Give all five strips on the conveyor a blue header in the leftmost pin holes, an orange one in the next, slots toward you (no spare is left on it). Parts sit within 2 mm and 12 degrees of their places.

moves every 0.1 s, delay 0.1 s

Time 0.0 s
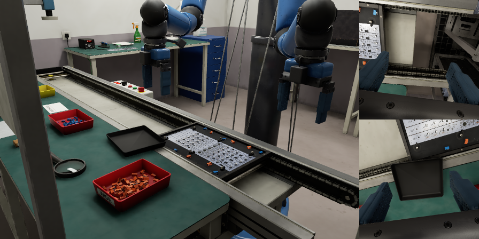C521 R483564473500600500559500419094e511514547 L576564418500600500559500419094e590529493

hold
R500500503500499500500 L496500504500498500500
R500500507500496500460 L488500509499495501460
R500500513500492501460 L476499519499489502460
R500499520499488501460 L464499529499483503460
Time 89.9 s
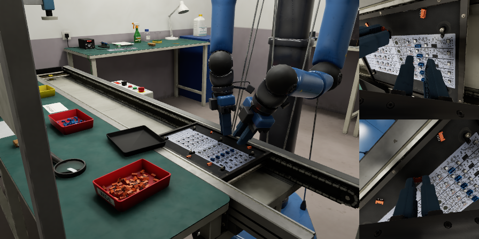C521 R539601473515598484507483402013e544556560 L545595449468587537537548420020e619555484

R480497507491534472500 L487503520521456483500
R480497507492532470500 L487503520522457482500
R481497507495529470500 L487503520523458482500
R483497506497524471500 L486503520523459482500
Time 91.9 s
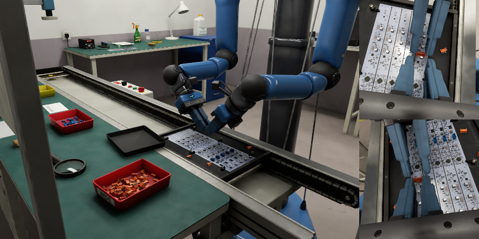C521 R524598478550564442424500435013e552555569 L528599474458577549576500565020e620555488

L499500502501500500480
L499500501
L499500500500500500500
L500500500
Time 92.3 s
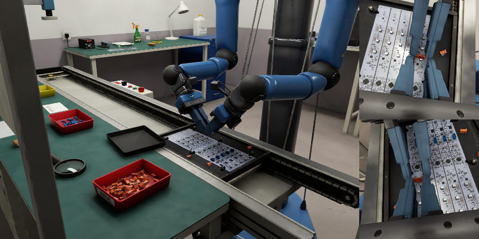C521 R524598478550564442424500435013e552555569 L527599475458576549576500565020e620555488

hold
hold
R500500500500500500510
R500500500500500500505
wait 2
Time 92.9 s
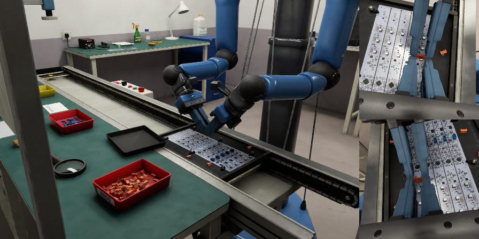C521 R524598478550564442424500435013e552555569 L527599475458576549576500565013e620555488

hold
R499499501 L501500498499501501500
R499498502499499501500 L502500496497504502500
R499497503498495505500 L503500494492512505500
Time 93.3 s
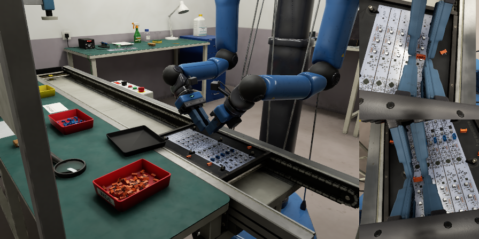C521 R524598478550564442424500435018e552555569 L527599475458576549576501565013e620555488

R499497504496490510500 L502500492486522510500
R500498504493483518500 L500500491481532514500
R502500504490477524482 L499500490478538516500
R504501504489472526500 L499501490477542517500
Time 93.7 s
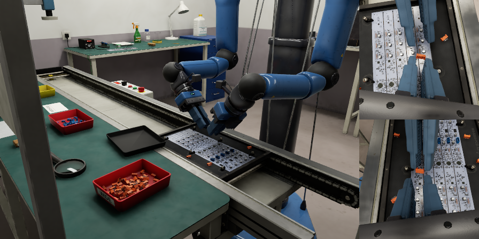C521 R524597480547570446441479422018e552555570 L528599471463581546592527528013e617555486

R505501504489469527500 L498501491478543516500
R505501504489467527500 L498500491479544515500
R504502504490466526500 L498501491479545515500
R504501504491466525500 L498501491480546514500
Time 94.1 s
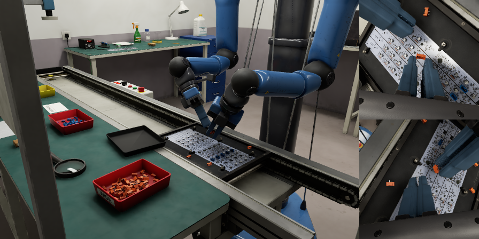C521 R526598482541578453488454412000e552555571 L527599467470586541582545465013e613554485

R504501504492465525500 L499501491482546513500
R504502504493463524500 L498500490483547512500
R504502504494462522500 L498500491484547511500
R504501503495462521500 L498500491485548511500
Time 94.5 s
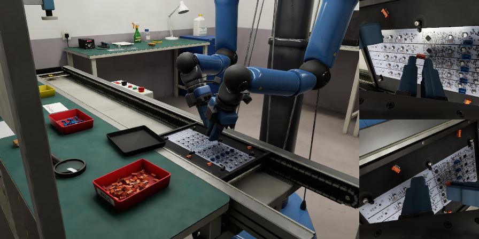C521 R528599484531588464559453434000e551555572 L526600462479592533519537409013e608553482

R504501504496462520500 L499501491486549510500
R504501504497461519500 L498501490487549509500
R504501504498460518500 L498501490488549508500
R504501503499459516500 L498500491489550507500
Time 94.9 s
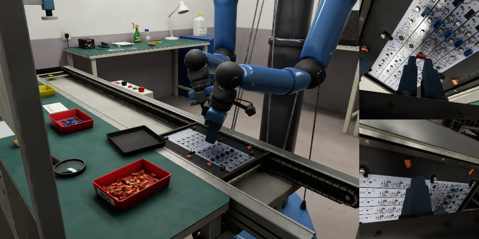C521 R529599485523594473593471476000e550555572 L526600459486595527455518413013e604552481

R504502504500458515500 L498500491490550506500
R504502504501458514500 L498501491492550505500
R504502504502458513500 L499501491493551504500
R504501504503458511500 L499500491494551503500
